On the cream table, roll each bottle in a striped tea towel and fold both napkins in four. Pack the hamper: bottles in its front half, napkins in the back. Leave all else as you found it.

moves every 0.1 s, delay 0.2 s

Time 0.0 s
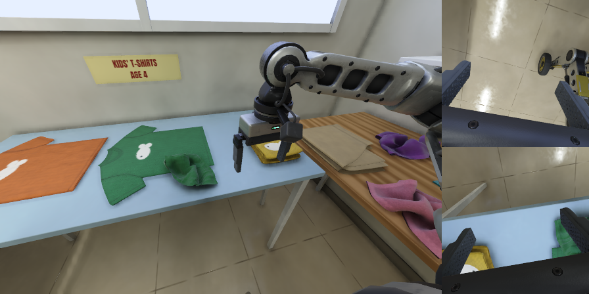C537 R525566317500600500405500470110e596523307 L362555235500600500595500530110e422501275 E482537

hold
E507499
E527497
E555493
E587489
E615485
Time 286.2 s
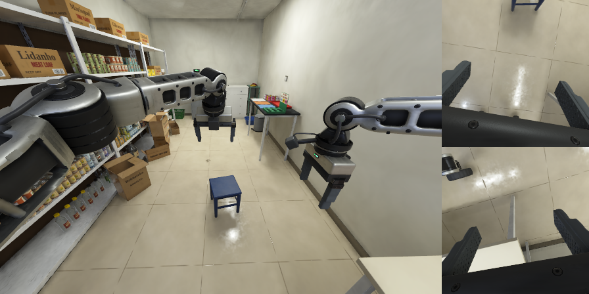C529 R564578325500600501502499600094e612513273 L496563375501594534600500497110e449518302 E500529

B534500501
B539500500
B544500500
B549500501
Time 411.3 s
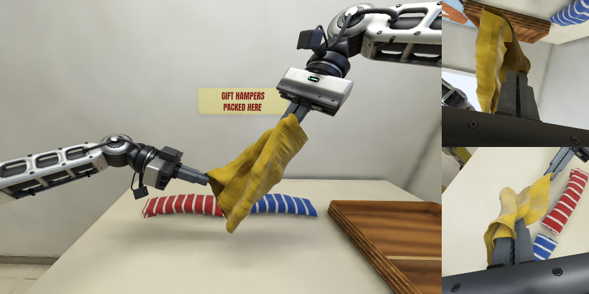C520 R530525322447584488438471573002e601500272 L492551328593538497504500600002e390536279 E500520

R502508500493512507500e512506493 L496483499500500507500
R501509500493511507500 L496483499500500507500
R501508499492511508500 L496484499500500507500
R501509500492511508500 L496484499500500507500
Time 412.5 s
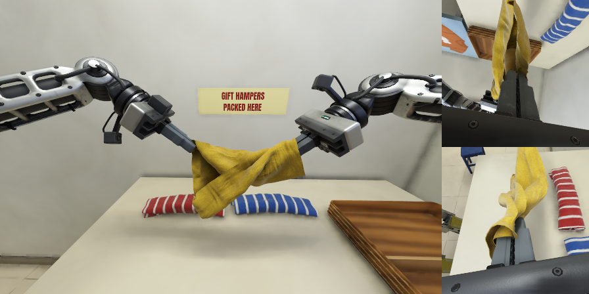C520 R531536322418557498491491599002e617514263 L485529326576565498503500600002e396517279 E500520

R500505501496506504500 L498491499500500504500
R500503500497503502500 L499494499500501502500
R500501500 L499497500
hold
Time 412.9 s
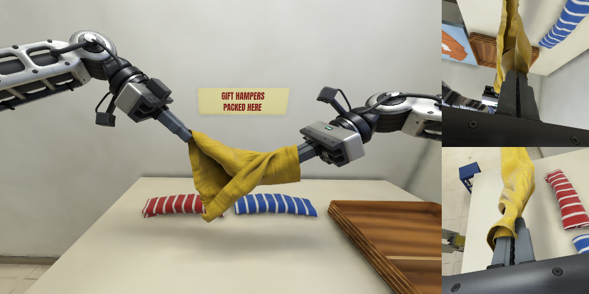C520 R532539322414551502502499600002e619517261 L484524326571570498503500600002e399513280 E500520

R500500500500500500500
hold
hold
hold
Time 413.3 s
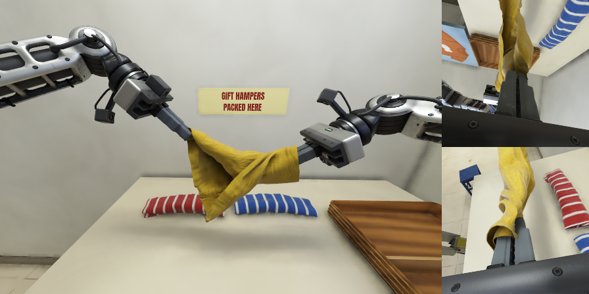C520 R532539322414550502503500600002e619517261 L484524326571570497504500600002e399513280 E500520

R500500500500500500513
hold
hold
hold
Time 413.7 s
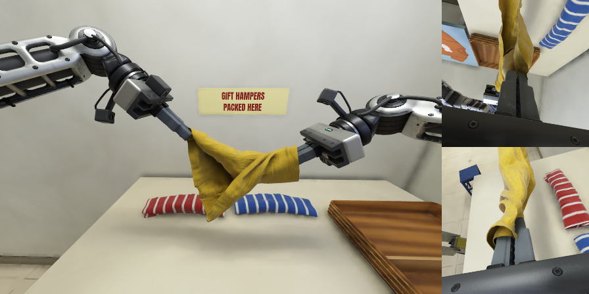C520 R532539322414550502503500600016e619517261 L484524326571570497504500600002e399513280 E500520

hold
hold
R500500500500500500510
hold
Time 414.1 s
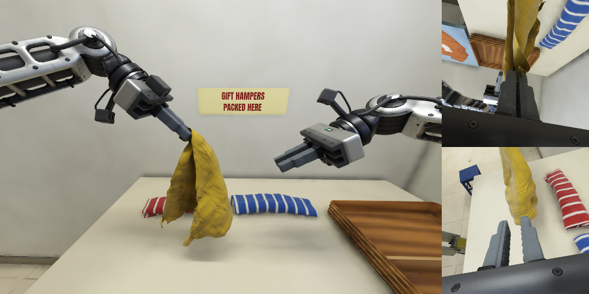C520 R532539322414550502503500600015e619517261 L484524326571570497504500600002e399513280 E500520

hold
hold
hold
hold
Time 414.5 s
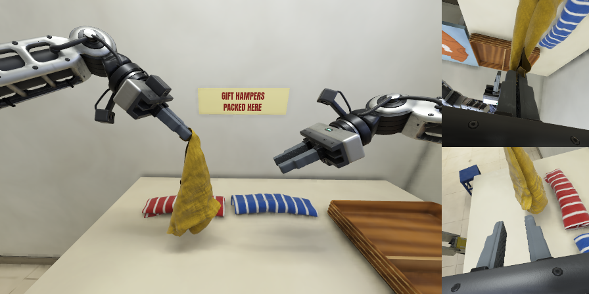C520 R532539322414550502503500600025e619517261 L484524326571570497504500600002e399513280 E500520

hold
hold
hold
hold
